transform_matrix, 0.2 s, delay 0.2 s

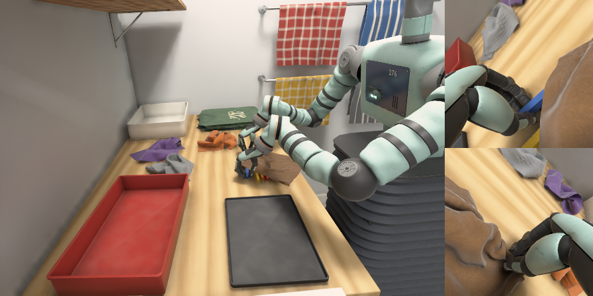R 481 -217 798, 0 6 -100, 100 -4 0, 0, tips 14 32 106, 18 44 106, 6 44 106. L 509 -41 795, 0 -3 -100, -99 15 0, 10, tips 15 -28 104, 21 -50 105, 5 -50 105. Base. Camera 619 715 1258, -4 -90 -43, -100 6 -5
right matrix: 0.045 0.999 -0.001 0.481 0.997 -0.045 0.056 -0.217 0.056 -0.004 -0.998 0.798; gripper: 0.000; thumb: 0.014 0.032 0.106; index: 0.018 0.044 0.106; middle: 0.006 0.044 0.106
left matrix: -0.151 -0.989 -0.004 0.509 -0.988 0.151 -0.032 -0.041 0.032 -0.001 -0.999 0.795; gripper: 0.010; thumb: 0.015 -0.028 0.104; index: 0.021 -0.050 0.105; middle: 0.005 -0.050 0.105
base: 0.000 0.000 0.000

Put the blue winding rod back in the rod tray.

right matrix: 0.046 0.999 -0.002 0.481 0.998 -0.046 0.053 -0.219 0.053 -0.004 -0.999 0.798; thumb: 0.017 0.067 0.087; index: 0.015 0.020 0.094; middle: 0.004 0.032 0.099
left matrix: -0.151 -0.989 -0.003 0.510 -0.988 0.151 -0.029 -0.038 0.029 -0.002 -1.000 0.795; gripper: 0.000; thumb: 0.018 -0.059 0.089; index: 0.016 -0.030 0.096; middle: 0.004 -0.038 0.099
